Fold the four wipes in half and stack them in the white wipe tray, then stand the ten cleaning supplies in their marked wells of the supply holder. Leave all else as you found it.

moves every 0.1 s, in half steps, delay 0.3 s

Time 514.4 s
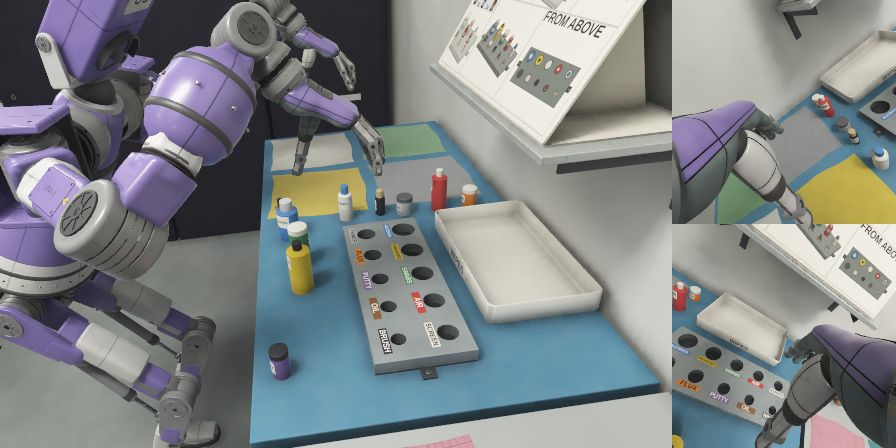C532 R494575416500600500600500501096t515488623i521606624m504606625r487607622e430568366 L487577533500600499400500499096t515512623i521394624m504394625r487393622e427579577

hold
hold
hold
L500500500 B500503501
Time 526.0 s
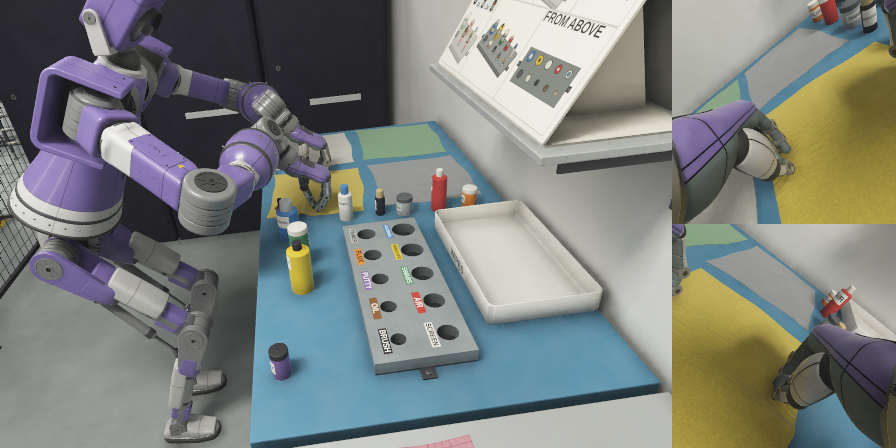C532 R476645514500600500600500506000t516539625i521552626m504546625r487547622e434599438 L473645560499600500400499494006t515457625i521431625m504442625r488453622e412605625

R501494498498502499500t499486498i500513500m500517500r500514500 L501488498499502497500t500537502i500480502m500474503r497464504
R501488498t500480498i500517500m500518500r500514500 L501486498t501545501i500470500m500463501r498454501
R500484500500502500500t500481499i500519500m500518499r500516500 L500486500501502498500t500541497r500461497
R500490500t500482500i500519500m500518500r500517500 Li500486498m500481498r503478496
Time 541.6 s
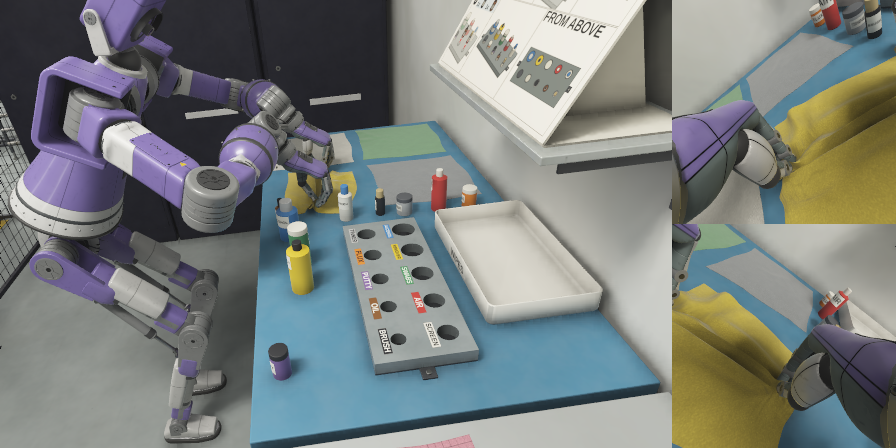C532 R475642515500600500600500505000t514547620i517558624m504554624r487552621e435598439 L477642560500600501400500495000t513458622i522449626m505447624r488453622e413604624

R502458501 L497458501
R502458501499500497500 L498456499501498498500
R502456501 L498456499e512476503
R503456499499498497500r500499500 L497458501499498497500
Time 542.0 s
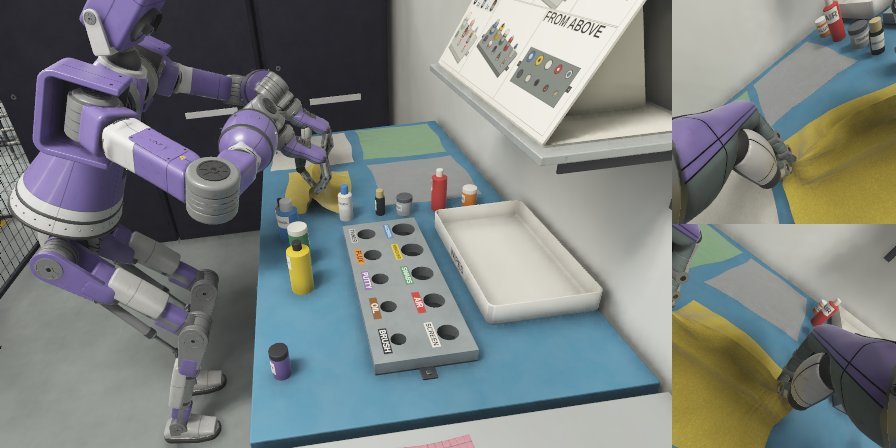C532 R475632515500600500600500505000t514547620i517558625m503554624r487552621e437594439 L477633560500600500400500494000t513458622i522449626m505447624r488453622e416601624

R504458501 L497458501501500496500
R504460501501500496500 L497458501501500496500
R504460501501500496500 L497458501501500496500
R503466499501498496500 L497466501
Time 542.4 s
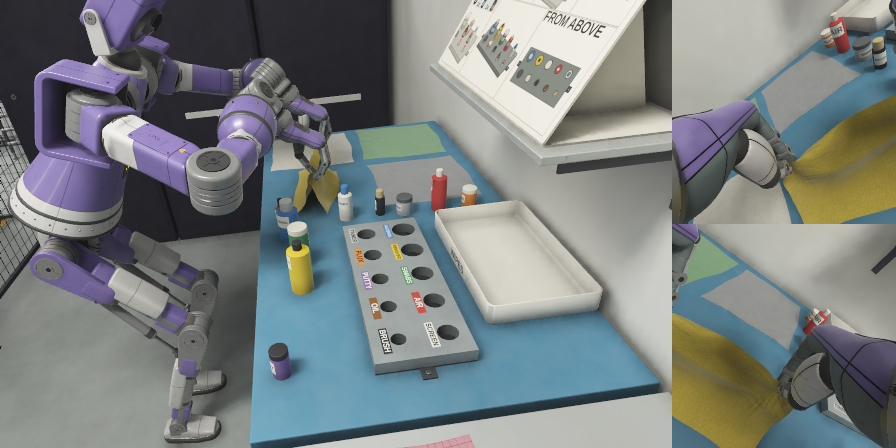C532 R476624515501600500600499505000t514547621i517558625m503554624r487552621e439589440 L476624560501600501400501493000t513458622i522449626m505447624r488453622e418596624

R503472499 L498474499501500498500
R503482499499500497500 L500482500501500498500
R502490501 L500488500
hold
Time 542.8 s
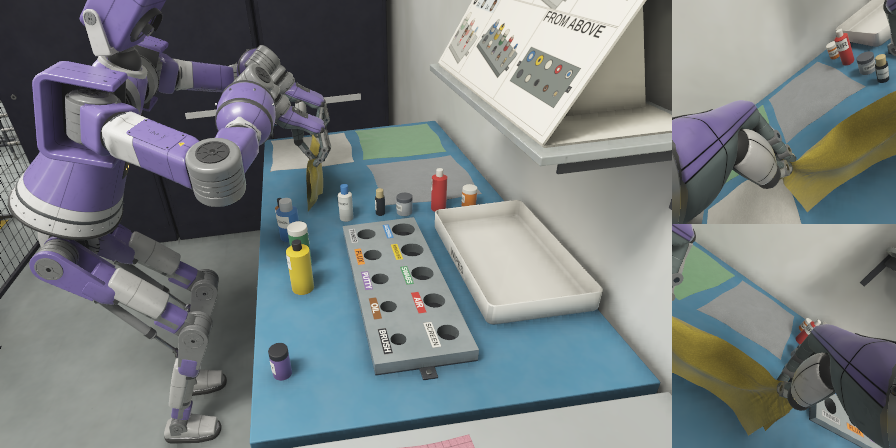C532 R477614515505600500600495506000t514547621i517558625m503554624r487552621e440586440 L476615560505600501400505493000t513458622i522449626m505447624r488453622e420593624

hold
R500500500
hold
hold
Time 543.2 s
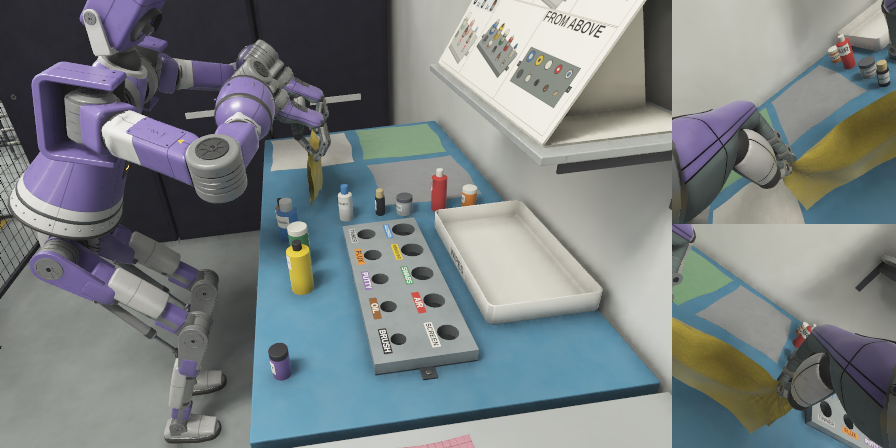C532 R477612515506600500600494506000t514547621i517558625m503554624r487552621e441584441 L476612560506600501400506493000t513458622i522449626m505447624r488453622e420592623

L500500500498500499500
hold
hold
hold
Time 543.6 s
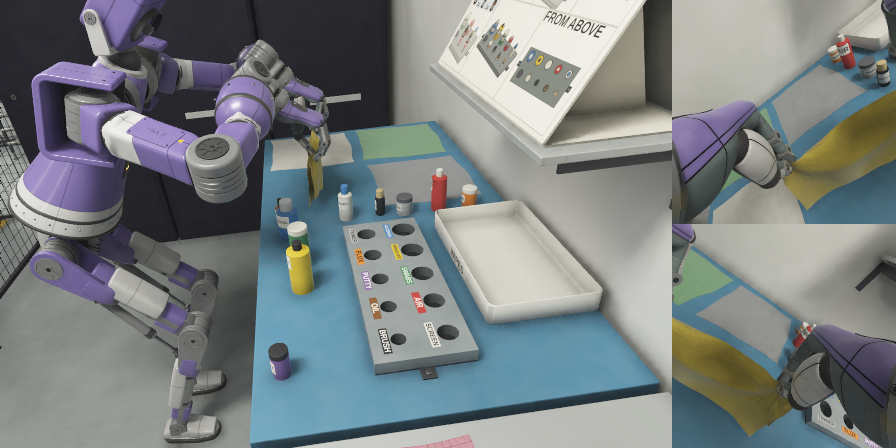C532 R477612515506600500600494506000t514547621i517558625m503554624r487552621e441584441 L476612560506600501400506493000t513458622i522449626m505447624r488453622e420592623

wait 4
R501494498501498498500 L500494500501500498500
R503484499501498496500 L500486500501498496500
R506470499501498491500 L501470498500498493500
R507460500502498489500 L503458499501498488500
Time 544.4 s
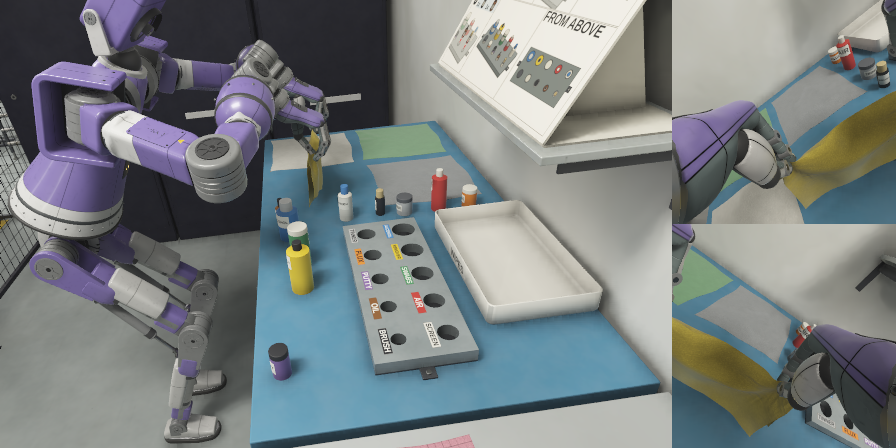C532 R477612515506600500600494506000t514547621i517558625m503554624r487552621e441584441 L476612560506600501400506493000t513458622i522449626m505447624r488453622e420592624

R508452498502498487500 L503450499502498487500
R508446498501498484500 L504446501502498487500e510472499
R510446499501498484500 L504446501500498486500
R510446499502498487500 L503446499500498486500
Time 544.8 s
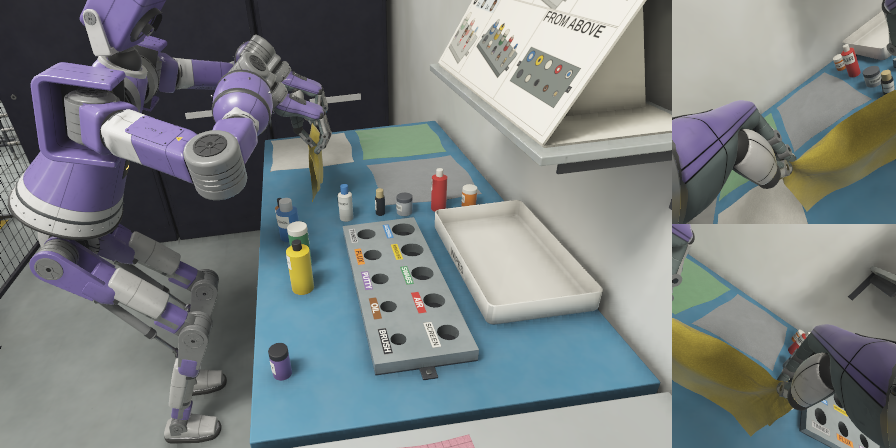C532 R478607515510599501599490507000t514547621i517558625m503554624r487552621e441582440 L476608560510599501401510492000t513458622i522449626m505447624r488453622e421590623

R510446499502498487500 L504444498501498484500t507470484
R511446498503498485500 L506444499501498484500
R508448498503498485500 L506448499502498487500
R508454498502498487500 L503454499501498488500
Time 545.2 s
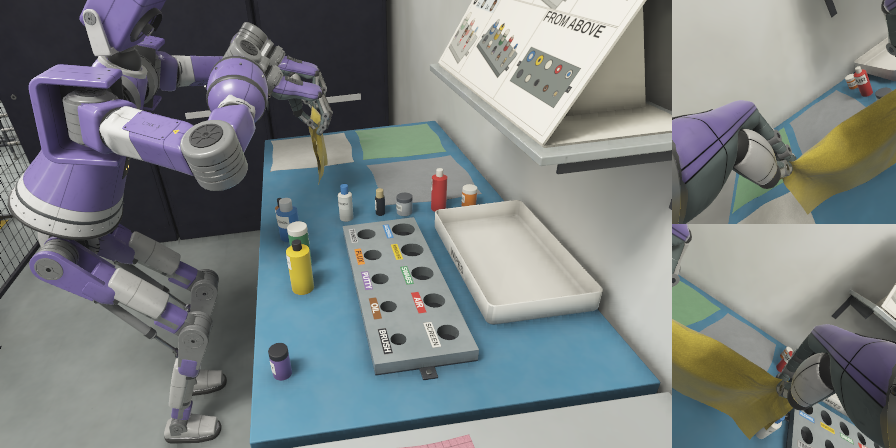C532 R480596515521598502597479509000t514547621i517558625m503554624r487552621e442577440 L477596560521598502403521491000t513458622i522449626m505447624r488453622e423585623

R507468500499498490500 L503466499501500491500
R506478499 L502478501500500493500
L500492500
R500498500501500498500 L500498500
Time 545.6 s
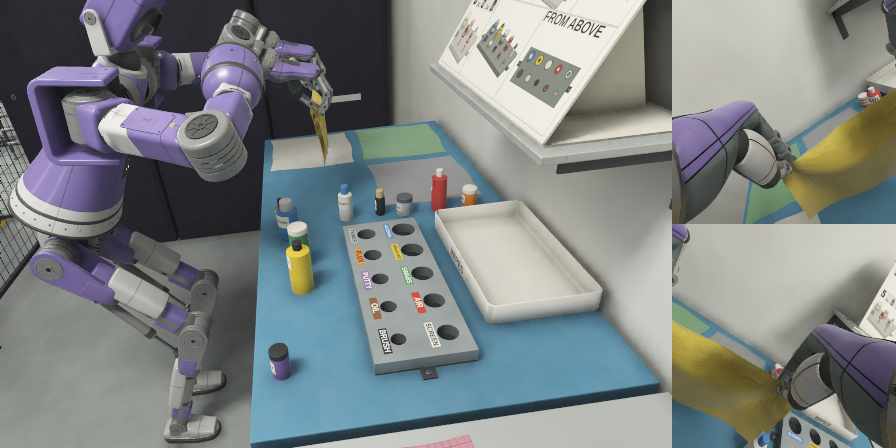C532 R483584515532595504594468510000t514547621i517558625m503554624r487552621e442573439 L479584560531595503406532490000t513458622i522449626m505447624r488453622e425581622

hold
hold
hold
hold
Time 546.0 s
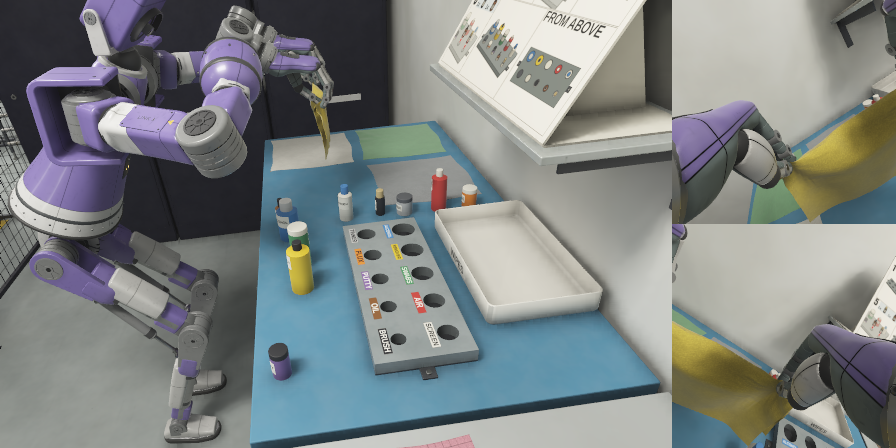C532 R484581515534594504593466510000t514547621i517558625m503554624r487552621e442571439 L479581560535594503407535490000t513458622i522449626m505447624r488453622e425580622

hold
hold
B501498500
B502495500
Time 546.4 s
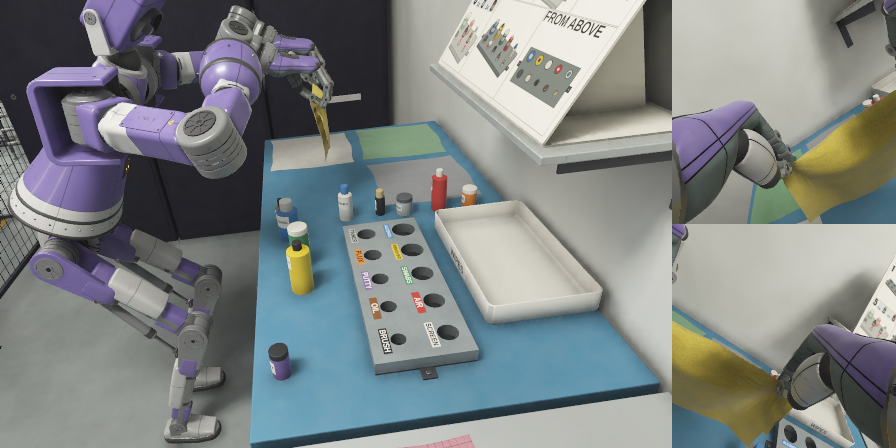C532 R484581515535594504593465510000t514547621i517558625m503554624r487552621e442572439 L479581560534594503407535490000t513458622i522449626m505447624r488453622e425580622

B503491500
R501500498 B503488500
B504485500
B506482500
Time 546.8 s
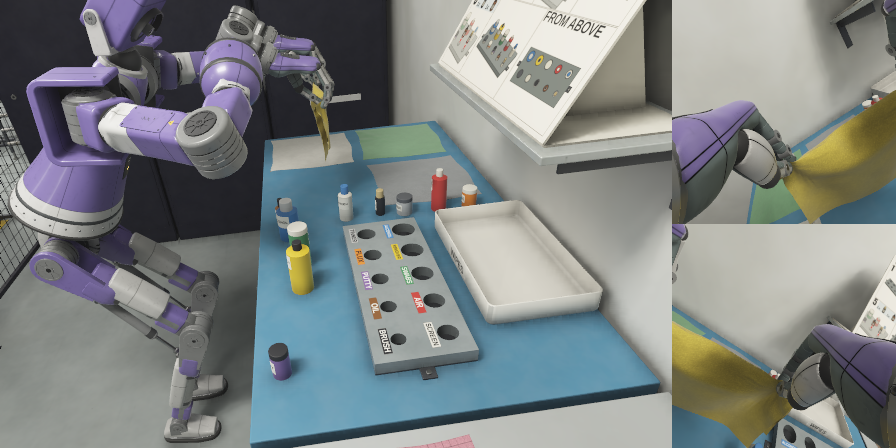C532 R484581514535594504593465510000t514547621i517558625m503554624r487552621e442572438 L479581559534594503407535490000t513458622i522449626m505447624r488453622e426580621

B507479500
B508476500
B509474500
B509472500
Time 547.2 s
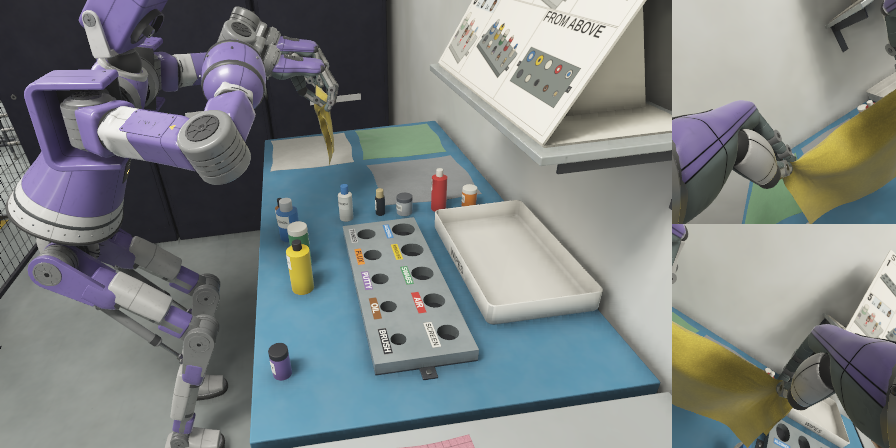C532 R487581507535594504593465510000t514547621i517558625m503554624r487552621e445572433 L482581552535594503407535490000t513458622i522449626m505447624r488453622e428580615

B510469500
B511467500
B512465500
B512463501
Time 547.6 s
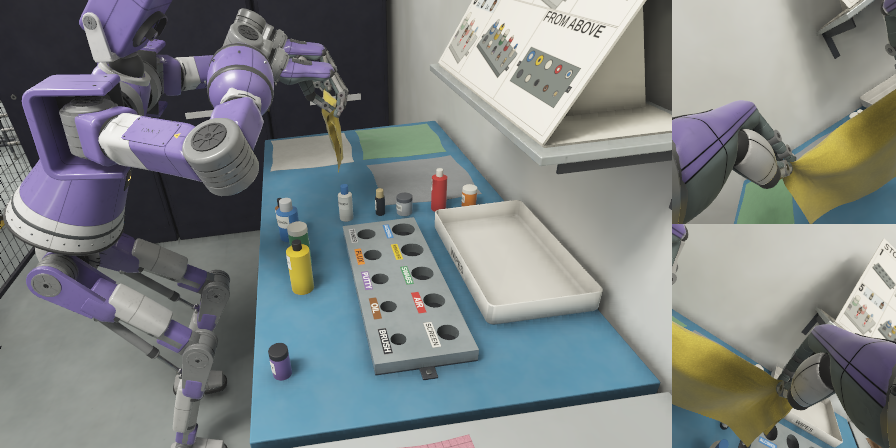C532 R492581496535594504593465510000t514547621i517558625m503554624r487552621e449572422 L487581542534594503407535490000t513458622i522449626m505447624r488453622e433580604

B512462501
B512461500
B513461500
B513460500
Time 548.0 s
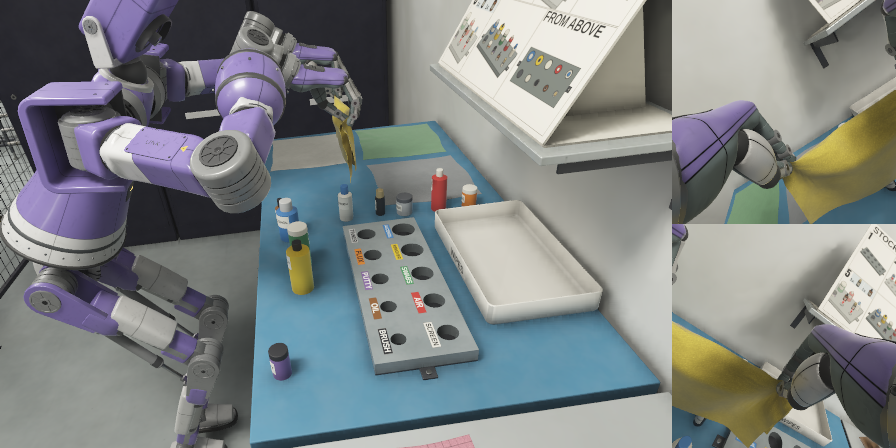C532 R499581482534594504593465510000t514547621i517558625m503554624r487552621e456572408 L494581527534594503407535490000t513458622i522449626m505447624r488453622e439580590

B514459500
B513460500
B513461500
B513461500
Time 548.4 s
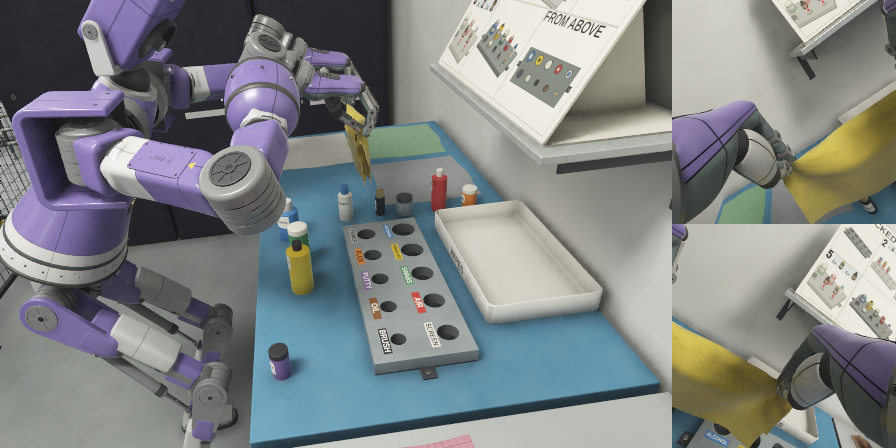C532 R506581466534594504593465510000t514547621i517558625m503554624r487552621e463572392 L501581511534594503407535490000t513458622i522449626m505447624r488453622e447580574

B513461500
B512462500
B511465500
B511466500
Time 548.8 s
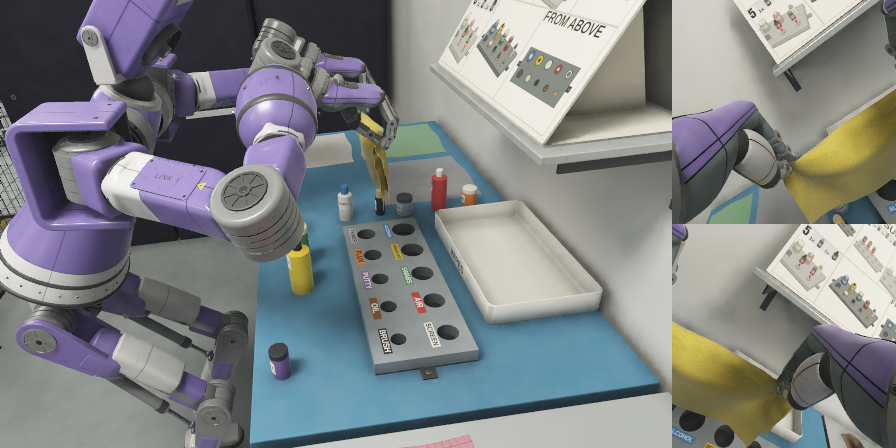C532 R513581450535594504593465510000t514547621i517558625m503554624r487552621e471572376 L508581495534594503407535489000t513458622i522449626m505447624r488453622e454580558

B511467501
B510469500
B509472500
B509474500
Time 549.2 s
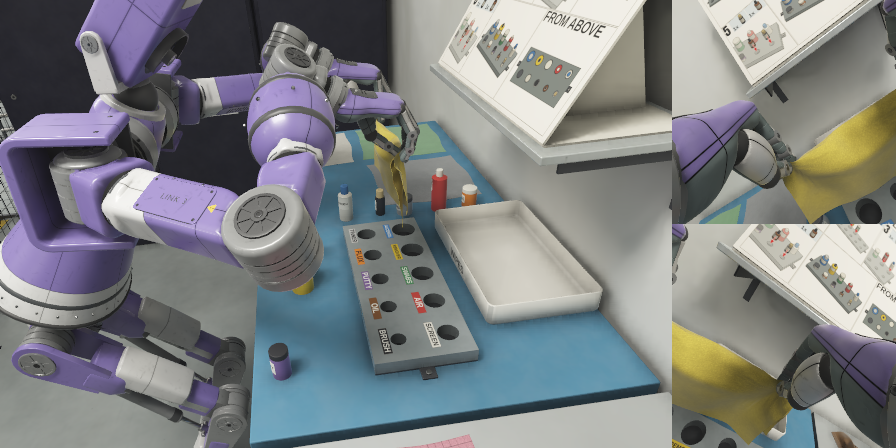C532 R519581437535594504593465510000t514547621i517558625m503554624r487552621e477572361 L514581482534594503407535489000t513458622i522449626m505447624r488453622e461580543

B508477500
B507480500
B506483500
B505485500
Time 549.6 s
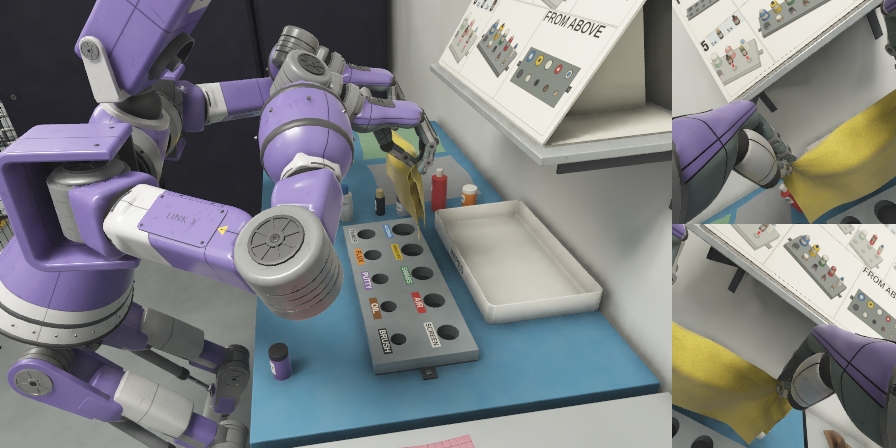C532 R525581424535594504593465510000t514547621i517558625m503554624r487552621e483572349 L520581469534594503407535489000t513458622i522449626m505447624r488453622e466580532

B503488500
B502492500
B501496500
hold
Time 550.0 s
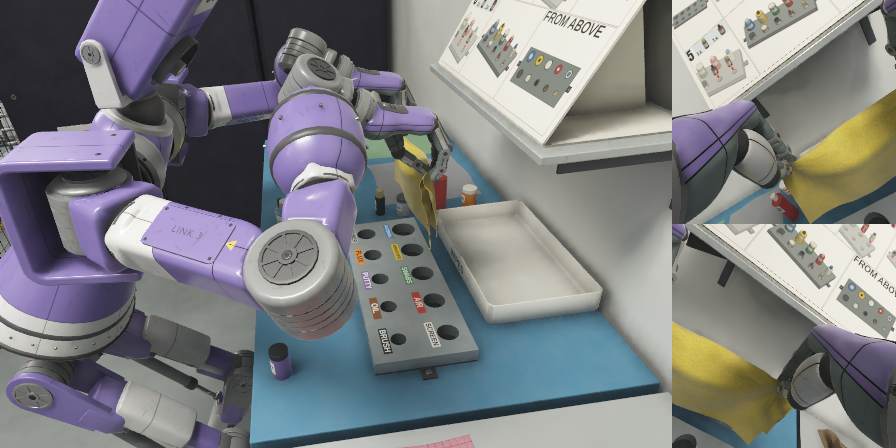C532 R528581417534594504593465510000t514547621i517558625m503554624r487552621e486572342 L523581463534594503407535489000t513458622i522449626m505447624r488453622e470580524

hold
hold
hold
hold
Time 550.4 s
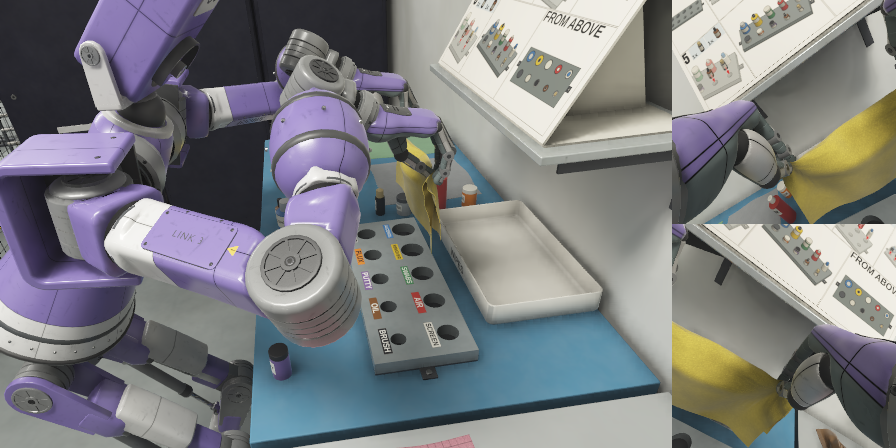C532 R529581415534594505593465510000t514547621i517558625m503554624r487552621e487572340 L524581460534594503407535489000t513458622i522449626m505447624r488453622e470580522

hold
hold
hold
hold
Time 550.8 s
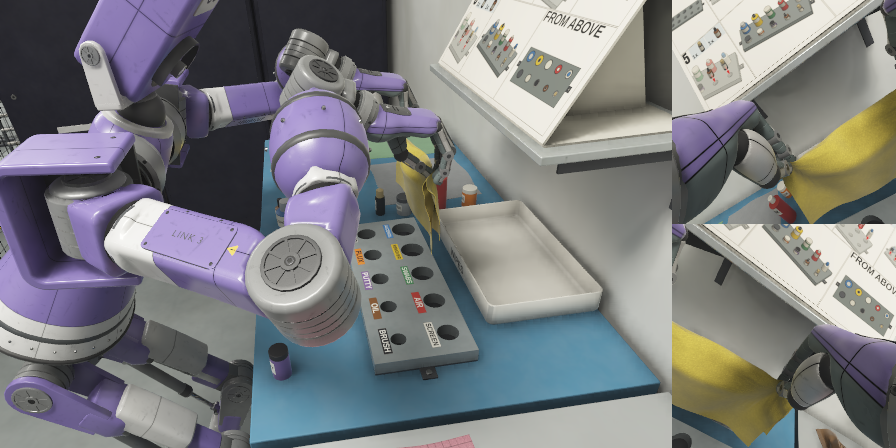C532 R529581415534594504593465510000t514547621i517558625m503554624r487552621e487572340 L524581461534594503407535489000t513458622i522449626m505447624r488453622e470580522

hold
hold
R500504500 L500504500
R502508501501500498500 L502508501501500498500
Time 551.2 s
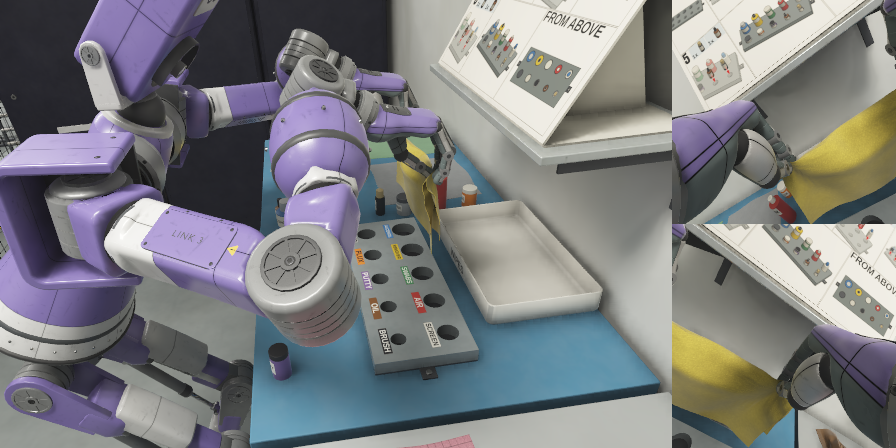C532 R529581415534594504593465510000t514547621i517558625m503554624r487552621e487572340 L524581461534594503407535489000t513458622i522449626m505447624r488453622e470580522

R503516502501500496500 L503516502501500496500
R505524503 L505524503501500496500
R507534504499500494500 L507532504502500494500
R511540505500500493500 L511538505500500493500
R517544507501500491500 L517544507501500491500
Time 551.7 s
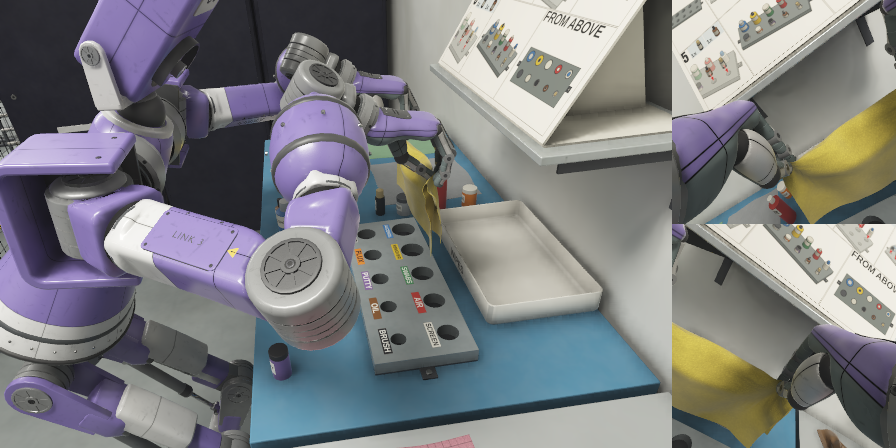C532 R529582415536593505593464510000t514547621i517558625m503554624r487552621e487573339 L524582461536593504407536490000t513458622i522449626m505447624r488453622e470581523

R522544507502502489500 L522546507501500491500
R527540506501502491500 L526540508501502491500
R530534505500500493500 L532532507501500491500
R537522505500500493500 L539522507501500491500
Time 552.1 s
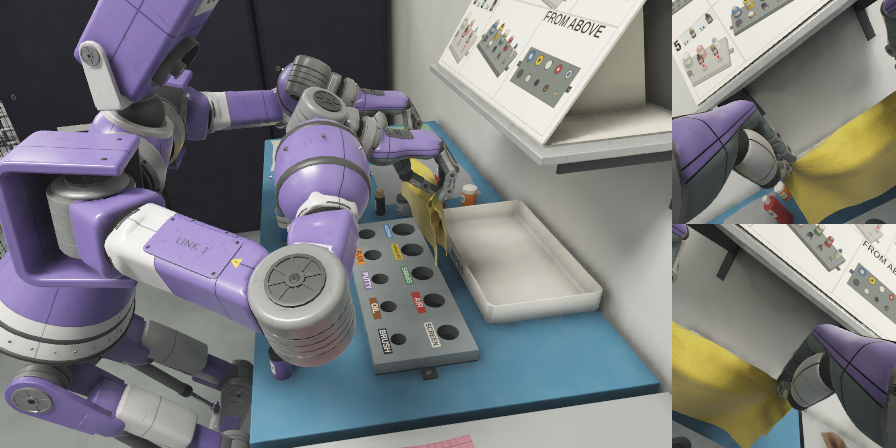C532 R532590417540591505591460510000t514547621i517558625m503554624r487552621e486578339 L527590462540591504409541490000t513458622i522449626m505447624r488453622e466586525

R543516504500500493500 L544516503e501504498
R552510505502500494500 L552510505501500496500e505498496
R558508507502500494500 L556506506500500493500
R560506506 L560506506
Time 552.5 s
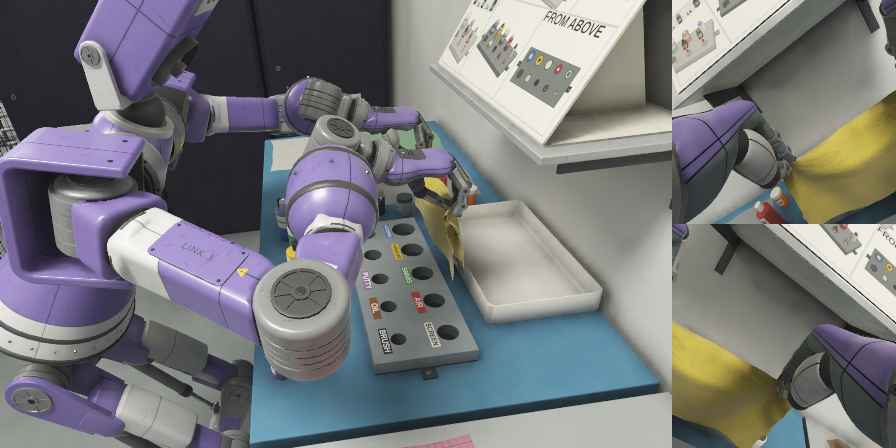C532 R539597418546589505588454509000t514547621i517558625m503554624r487552621e486582339 L534597463546589505412546491000t513458622i522449626m505447624r488453622e464591526

R562508505499500497500 L562508508
R562508505 L560508506499500497500
R559510505 L559510505
R556512506 L556514506e514498483
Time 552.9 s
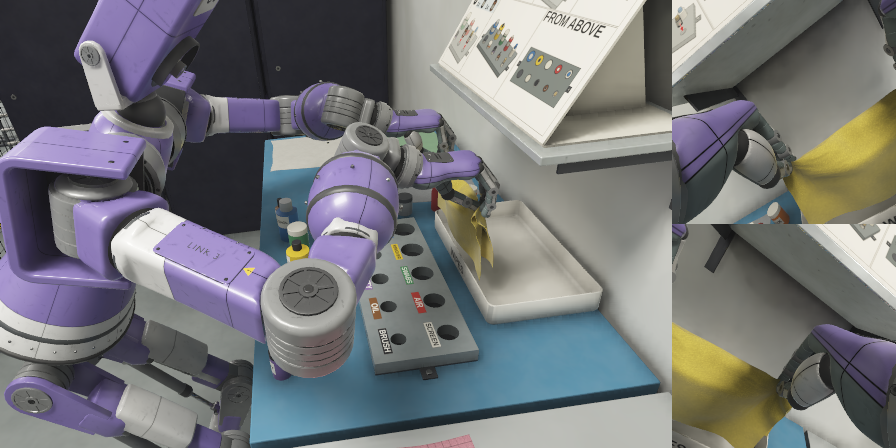C532 R550599419549587505587451509000t514547621i517558625m503554624r487552621e487583342 L545599465549587505413549491000t513458622i522449626m505447624r488453622e465591524

R554516505501500498500 L553516506e514496483
R554520505 L554520505e513502480
R552522505 L552522505e514504478
R552522505 L552522505e515502477
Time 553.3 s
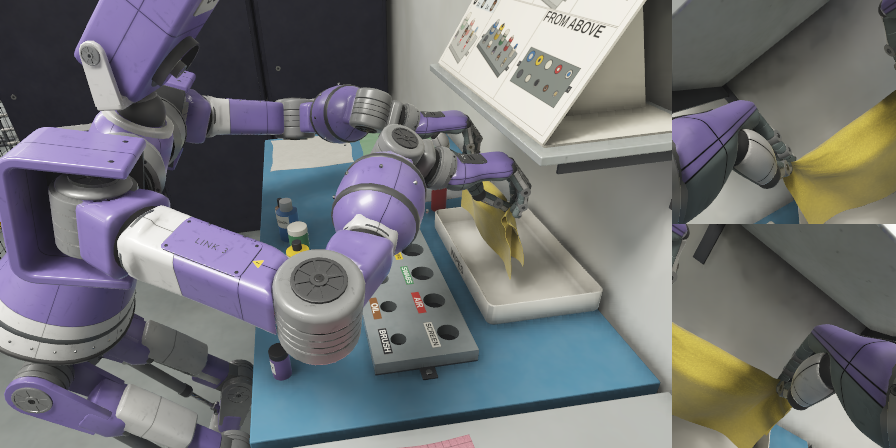C532 R563601421549587505587451509000t514547621i517558625m503554624r487552621e489584346 L558601466549587505414550491000t513458622i522449626m505447624r488453622e468592520

R552522505 L553520506e517500475
R550520504 L550518504
R547516505 L547516505
R543512504 L542512506
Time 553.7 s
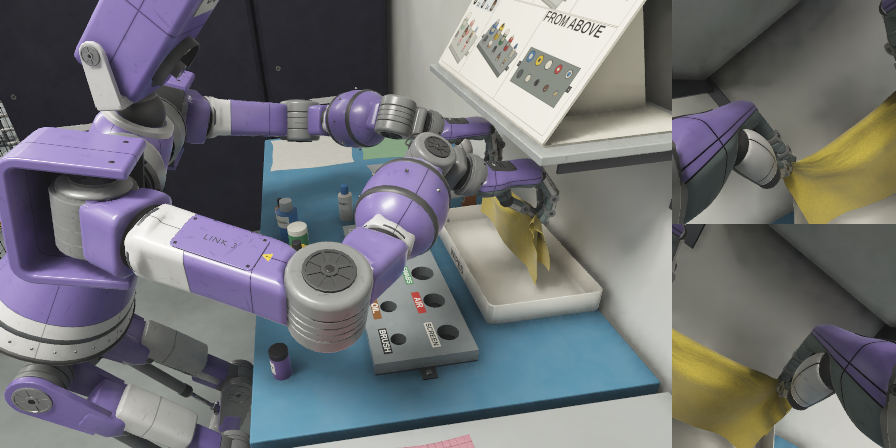C532 R575606422549587505586450509000t514547621i517558625m503554624r487552621e491585352 L570606467549587505414550491000t513458622i522449626m505447624r488453622e472592515

R536510504 L536510504
R529508503 L529510503
R521506502 L522506503
R515504503 L514504500
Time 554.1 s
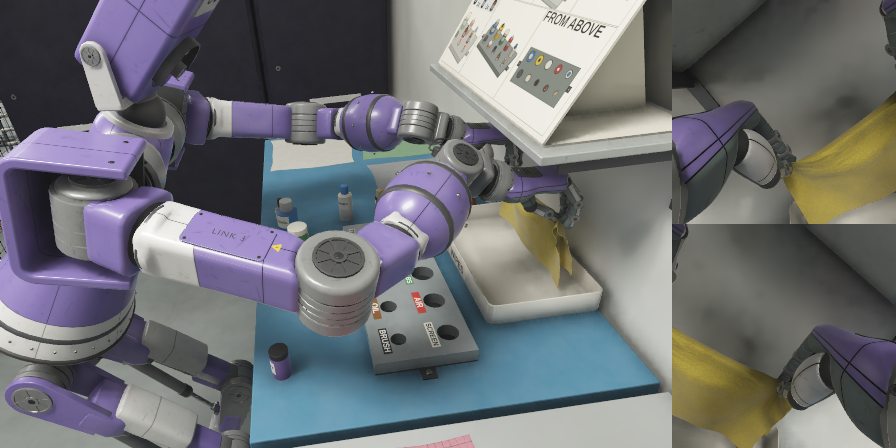C532 R585610423549587505586450509000t514547621i517558625m503554624r487552621e493586358 L580609468549587505414550491000t513458622i522449626m505447624r488453622e475591510

R510502499 L509502501
R504500501
hold
hold
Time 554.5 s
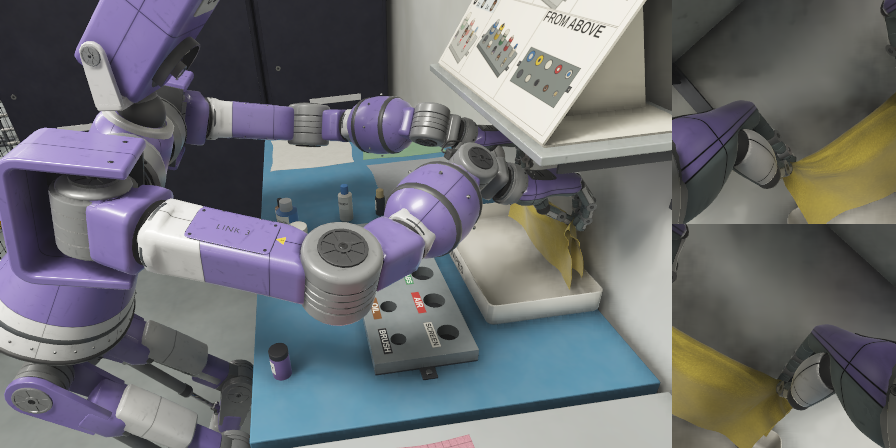C532 R590611423549587505586450509000t514547621i517558625m503554624r487552621e494585362 L585611469550587505414550491000t513458622i522449626m505447624r488453622e477591506

hold
hold
hold
hold
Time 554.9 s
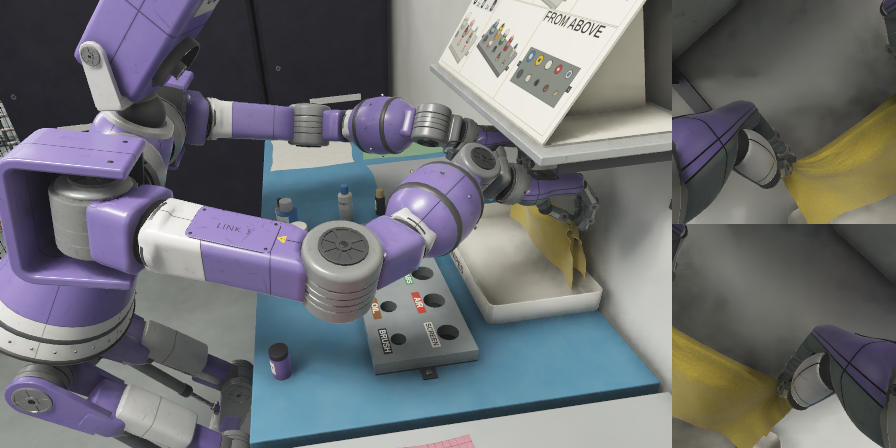C532 R590611424550587505586450509000t514547621i517558625m503554624r487552621e494585363 L585611469550587505414550491000t513458622i522449626m505447624r488453622e477591506

R498502499 L498504499
R497506501 L497506501
R494512501 L494512501502500501500
R493518500499498502500 L493518500501500503500
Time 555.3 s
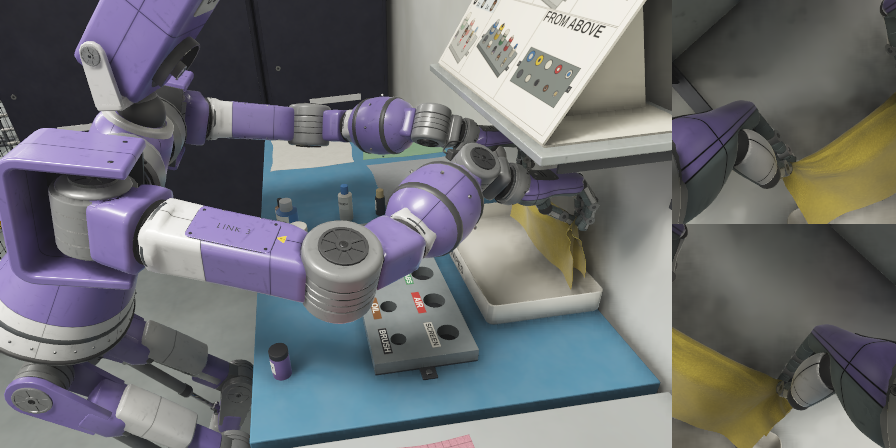C532 R590611424550587505586450509000t514547621i517558625m503554624r487552621e494585363 L585611469550587505414550491000t513458622i522449626m505447624r488453622e477591506

R494522498501500503500 L496522499
R498522499501500503500 L497522501501500503500
R500524500 L500524500
R502522501499500502500 L500524500
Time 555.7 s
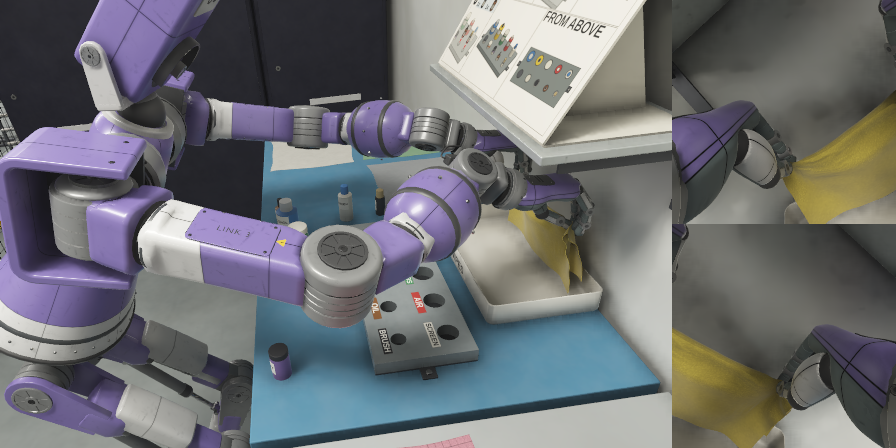C532 R589614423549587505586451510000t514547621i517558625m503554624r487552621e494587362 L584614469549587505413549491000t513458622i522449626m505447624r488453622e477592506

R502524501 L503524499499500502500e499502497
R502522501 L503522499
R503516499 L503514499
R503510499501500503500 L502512501
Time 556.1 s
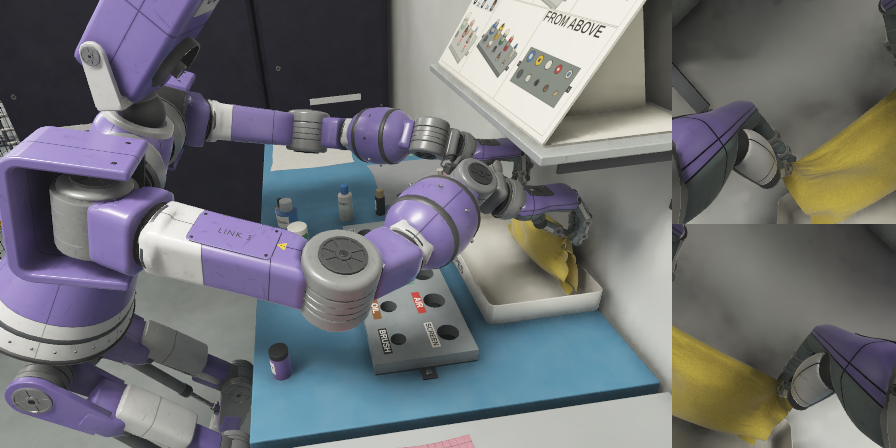C532 R589619423548588505587452509000t514547621i517558625m503554624r487552621e493588362 L584619469548588506413548491000t513458622i522449626m505447624r488453622e476595505

R503504499
R500500500500500500500
R500500500
hold
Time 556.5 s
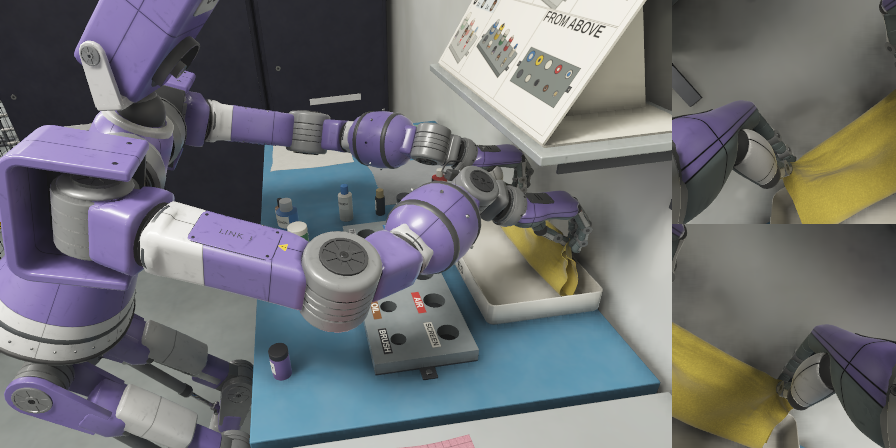C532 R590622424547588505588453509000t514547621i517558625m503554624r487552621e493590364 L585622469547588505412547491000t513458622i522449626m505447624r488453622e476595505

L501500498
hold
hold
hold
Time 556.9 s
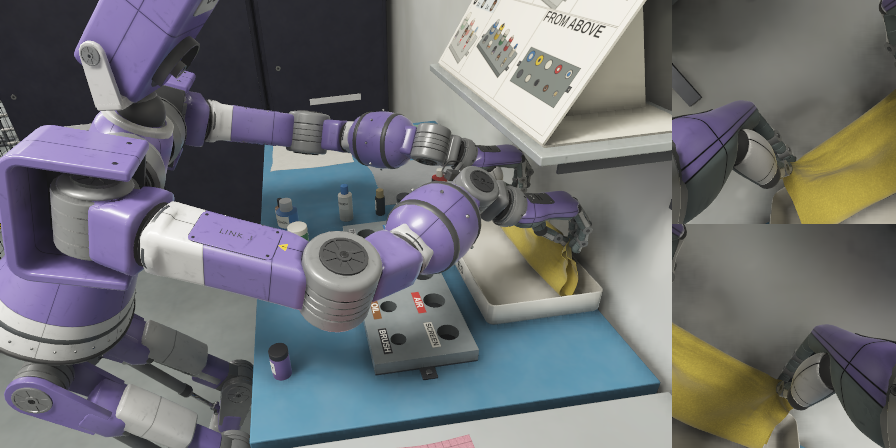C532 R590622424547588505588453509000t514547621i517558625m503554624r487552621e493590364 L585622469547588505412548491000t513458622i522449626m505447624r488453622e476595505

hold
R498502499 L497502501
R496504499 L494504501
R489508498e500500493 L490508501499500502500
R484512499e501492488 L485512497
R481516497499500502500e498490484 L481516497501500503500
R478520497501500503500e499488483 L476520496499498504500
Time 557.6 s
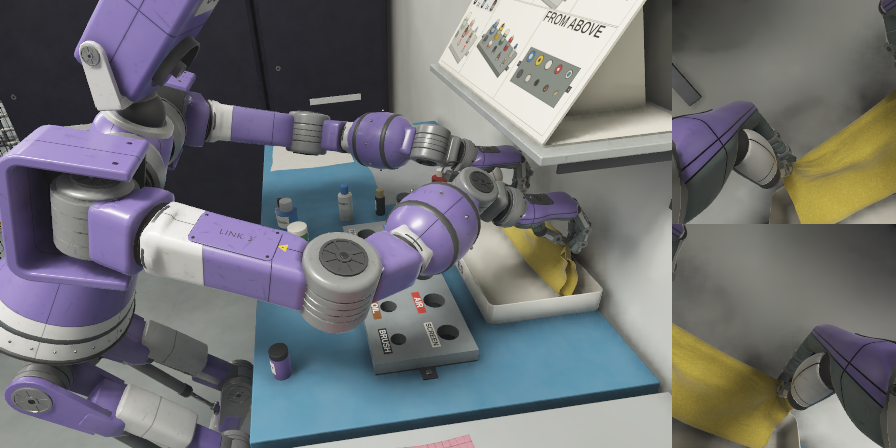C532 R589623424547588505588453509000t514547621i517558625m503554624r487552621e493590363 L584623469547588505412548491000t513458622i522449626m505447624r488453622e476595505

R473524497501500503500e499488483 L475522498
R472524498499500504500e498486482 L473524497501500503500
R473522497e500484486 L473522497501502503500
R473524497e500484486 L472524498499500504500
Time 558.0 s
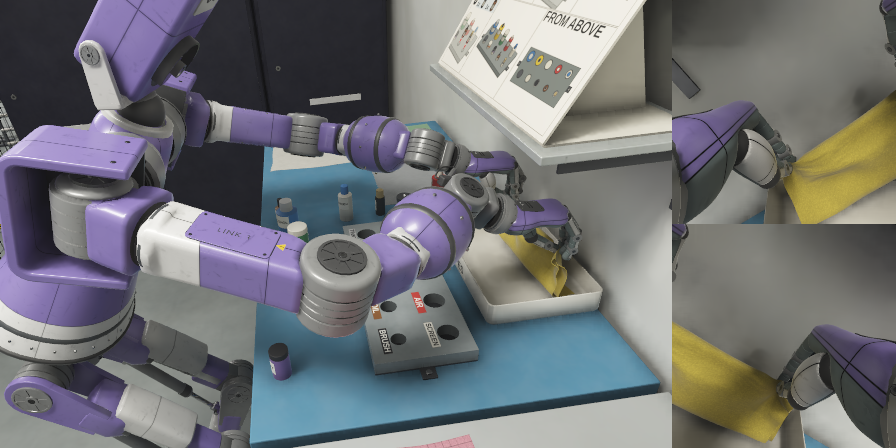C532 R585626423546589505588454509000t514547621i517558625m503554624r487552621e493588360 L580626468545589505412546490000t513458622i522449626m505447624r488453622e474597507

R472520498501500503500e499486487 L472520498
R472522498499500504500e499488490 L472524496499500504500
R473522497499500504500e500490493 L473524497499500504500
R473524497498500506500e498494492 L473526497499500504500
